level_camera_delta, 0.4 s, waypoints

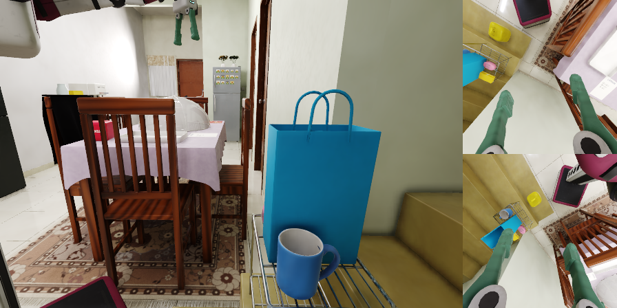R -177 -274 441, 5 100 1, -67 3 74, 90. L -165 -200 847, 0 100 0, -70 0 71, 100. Camera 663, 0 26 97, 100 -1 0

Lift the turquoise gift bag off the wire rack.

R631542512506535465443 L501500500500500500500
